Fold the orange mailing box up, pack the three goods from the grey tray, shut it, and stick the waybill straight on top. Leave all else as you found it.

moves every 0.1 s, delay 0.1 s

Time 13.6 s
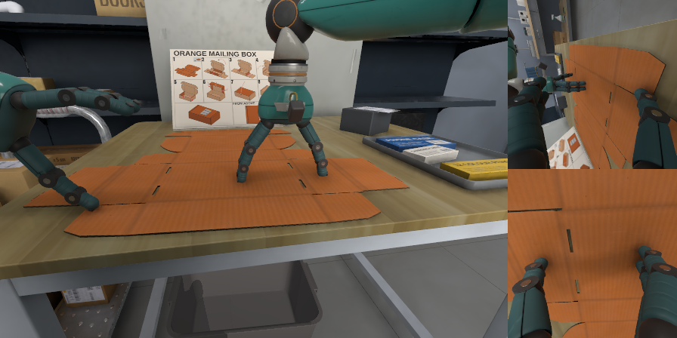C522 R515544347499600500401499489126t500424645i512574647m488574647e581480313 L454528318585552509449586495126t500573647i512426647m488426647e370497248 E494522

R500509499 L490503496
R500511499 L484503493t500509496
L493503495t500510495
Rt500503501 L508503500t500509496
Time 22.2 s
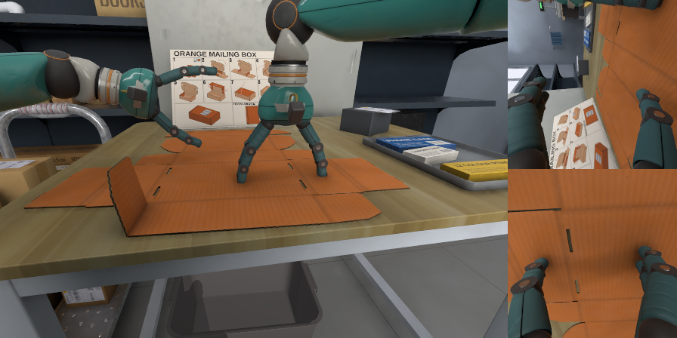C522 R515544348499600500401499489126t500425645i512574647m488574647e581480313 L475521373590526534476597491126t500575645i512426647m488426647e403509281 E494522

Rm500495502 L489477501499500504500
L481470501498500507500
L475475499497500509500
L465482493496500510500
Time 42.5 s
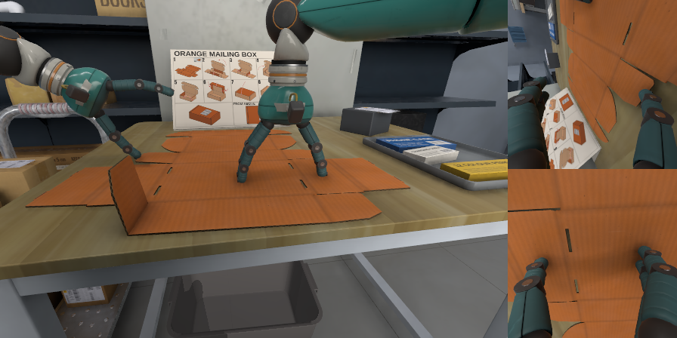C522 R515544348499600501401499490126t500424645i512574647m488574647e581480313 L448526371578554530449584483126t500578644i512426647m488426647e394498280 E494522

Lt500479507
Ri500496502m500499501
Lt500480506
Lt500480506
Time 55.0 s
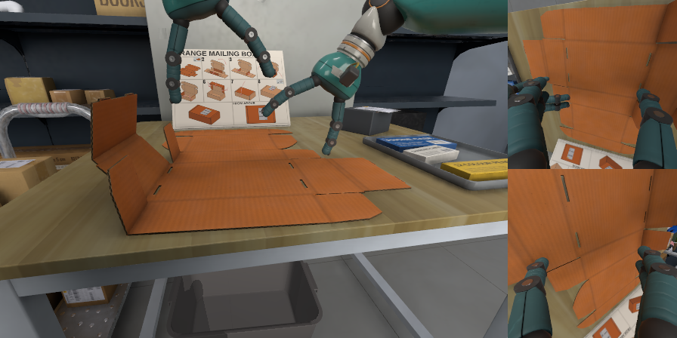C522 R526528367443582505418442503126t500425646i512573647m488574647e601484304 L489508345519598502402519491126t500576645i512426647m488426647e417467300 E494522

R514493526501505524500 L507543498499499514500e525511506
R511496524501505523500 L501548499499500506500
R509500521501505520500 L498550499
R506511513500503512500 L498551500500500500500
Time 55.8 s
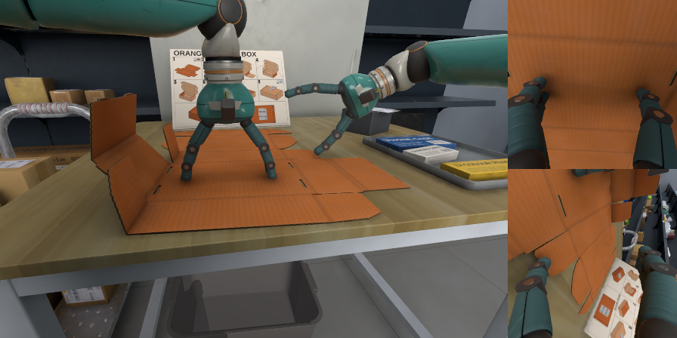C522 R532528381415551513449414508126t500428647i512574647m488574647e599497301 L490544344500600500400500490126t500577644i512426647m488426647e429481302 E494522

Rt500495498 Lt500497501
Lt500496502
Rt500494497
Rt500493497 Lt500495503
Rt500492497
Rt500492497 Lt500494503
Rt500491496
R500506501 Lt500493503
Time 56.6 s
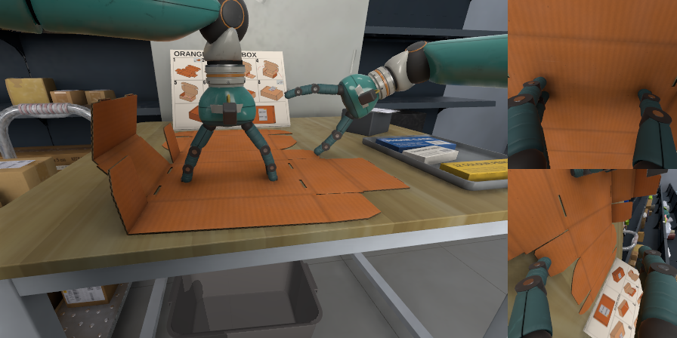C522 R532528381415551513449414507126t500428647i512574647m488574647e599497301 L491544345500600501400500490126t500577645i512426646m488426647e430482302 E494522

R504505503t500490495 L498513500
R508503505499499500500 L498514501
R506503505t500489495 Lt500493503
R500502503t500495498 Lt500492503
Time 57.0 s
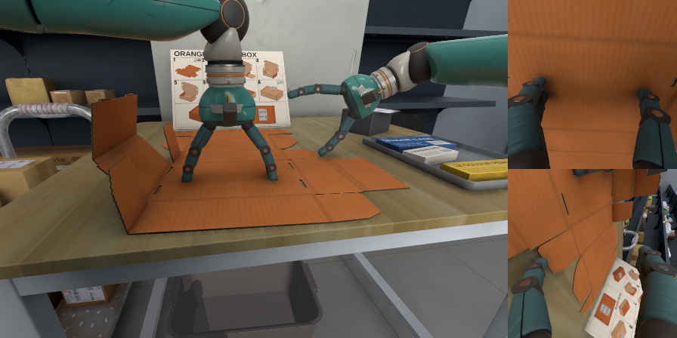C522 R534528382415551512449414507126t500424645i512574647m488574647e598496302 L491544345499600501400500490126t500577645i512426646m488426646e430482302 E494522

R492503501
R486503500t500498499 Lt500491503i500501501
R486504499
R491503500t500500501
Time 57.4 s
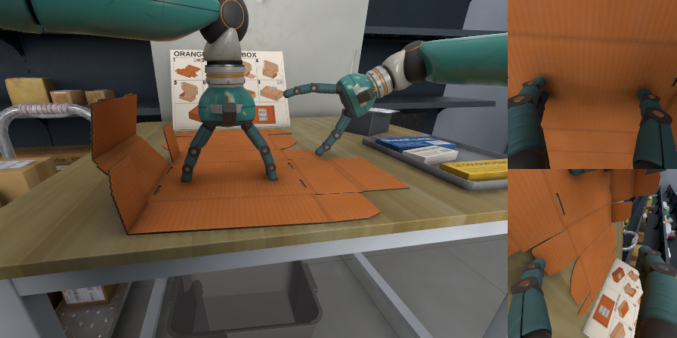C522 R531528382416552513448415507126t500420643i512574647m488574647e597496303 L490544345499600501400500490126t500577645i512425646m488426646e430482302 E494522

R493504500t500502502
Rt500504502 Lt500490504
R495504500t500506502 Li500502501
R494504500t500507503 Lt500489504
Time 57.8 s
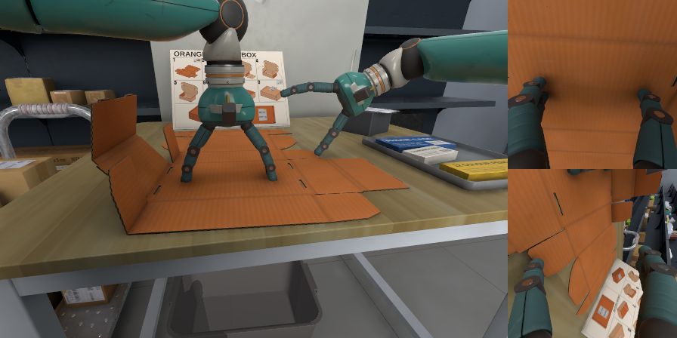C522 R530528382416553513447415507126t500419643i512574647m488574647e597496303 L490544345500600500400500490126t500577645i512425647m488426646e430482302 E494522

R494503500t500508503
R494501500t500509504 Lm500501501
R494500500t500511504 Lt500488504
R494498500t500512505
R494495500t500513505 Li500503501
R494492500t500515506
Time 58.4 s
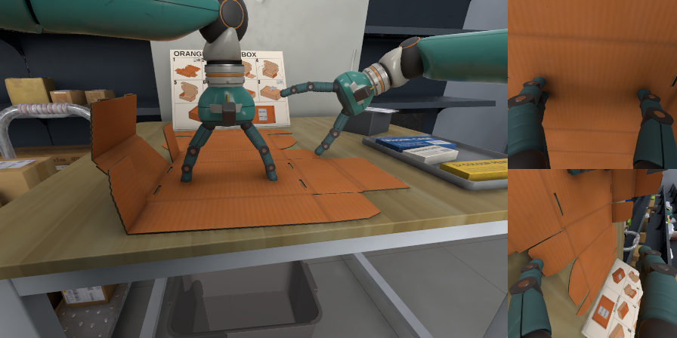C522 R530527382416553513447415507126t500419643i512574647m488574647e597496303 L490544345499600500400499490126t500577645i512425646m488425647e430481302 E494522

R492488500t500516506 Lt500487505
R488485499t500517506e502493501 Lm500502500
R483483499t500517506 Li500504501
R479482498t500518507 Lt500486505
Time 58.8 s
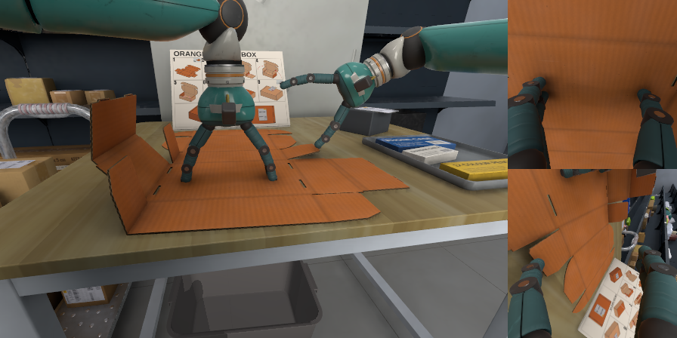C522 R529521382417554513447416507126t500420643i512574647m488574647e598492304 L490544345499600500401499490126t500577645i512425646m488426646e430482302 E494522

R475486497t500518506
R471490497t500518506 Lm500502501
R468496497t500517506 Lt500485505i500504502
R466502497
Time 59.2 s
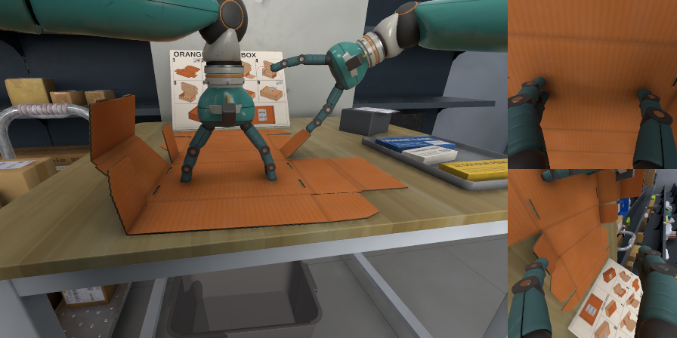C522 R522513381417555513446416507125t500432648i512574647m488574647e596489306 L490545345499600501401499490126t500577645i512425646m488426646e430482303 E494522

R470506498500500506500t500502501
R477505499501500507500t500492498 L499514500t500485505
R481506498501500508500t500488497
R483508498501500510500t500485496 Li500506502
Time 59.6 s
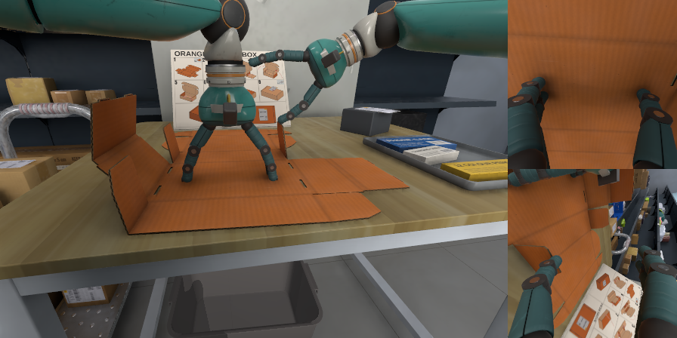C522 R512513380414550512451413507114t500443651i512574647m488574647e594492306 L490544345499600501401499490126t500576645i512425646m488425646e430481302 E494522

R486512497501500511500t500484495 Li500506503
R490514497501500511500t500483494 Lm500503502
R492518498501500510500t500482493 Lt500484506
R494521499500500509500t500481492 Lm500504502
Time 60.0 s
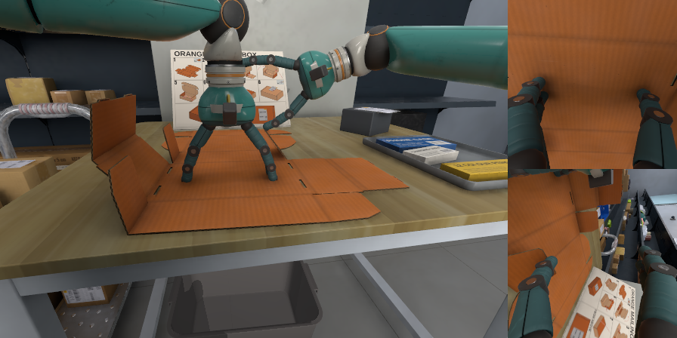C522 R505516378407534514466406504126t500431648i512574647m488574647e591503303 L490544345499600501401499490126t500576645i512425646m488425646e430481302 E494522

R494519499500500509500t500489495e493518494 Li500507502
R496516499501500507500t500494497
R502498501500500501500t500498499 Lt500484505
R510478503499500496500t500501501
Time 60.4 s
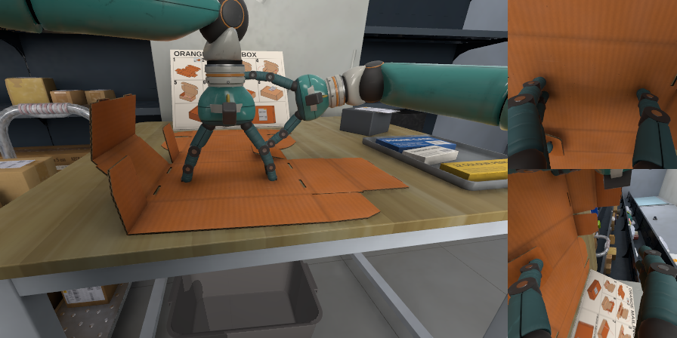C522 R503522377404524514476403503126t500417642i512574647m488574647e589508301 L490544345499600501401499490126t500576646i512425646m488426647e430481302 E494522

R519471505499500492500t500503502
R526477505498500491500t500506503 Lt500483505i500507503
R536483502498500489500t500506503 Lm500504501
R543489496498499488500t500505502e527474495
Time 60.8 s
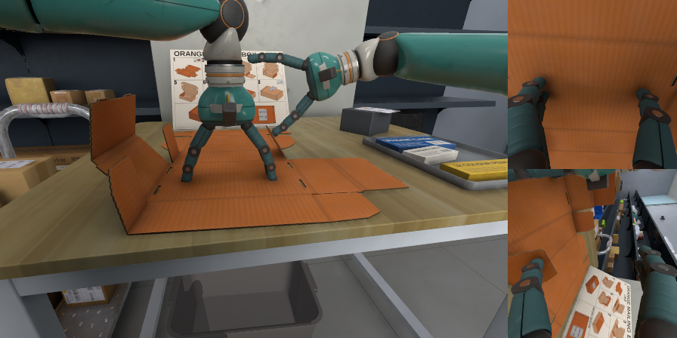C522 R513511378407535514466406505126t500421644i512574647m488574647e597497303 L490544345499600501401499490126t500576645i512425646m488426647e430481302 E494522

R545501488499496490500e528482490
R544511482499493494500
R542517478499492497500
R541518477500491497500
